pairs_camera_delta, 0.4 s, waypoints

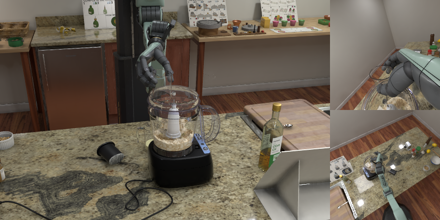R -12 -104 1266, 45 82 -36, -83 23 -50, 49, tips 19 22 149, 30 90 150, 9 90 150, -13 51 67. Base. Camera 873, 1 -90 -44

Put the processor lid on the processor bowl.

position x=+1 y=+12 z=+6 rotation rx=+0.1 ry=+0.0 rz=-0.1 grip=-15 thumb thumb_x=+3 thumb_y=+33 thumb_z=-9 index index_x=-2 index_y=-16 index_z=-3 middle middle_x=-1 middle_y=-17 middle_z=-5 ring ring_x=+0 ring_y=+0 ring_z=+0 | base forward=+0 left=+0 turn_left=+0.0
